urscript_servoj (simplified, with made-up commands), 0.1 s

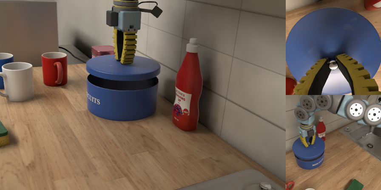R joints 9 17 -29 10 -33 -35 32, 649 318 135, 0 0 -100, 0 -100 0, 13. Torso joints 474. Camera 297 -460 370, 44 82 -36, 89 -45 6
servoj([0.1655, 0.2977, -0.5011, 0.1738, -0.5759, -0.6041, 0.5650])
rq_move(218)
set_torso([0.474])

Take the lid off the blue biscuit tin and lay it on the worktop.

servoj([0.1725, 0.2936, -0.5060, 0.1769, -0.5908, -0.6055, 0.5553])
rq_move(251)
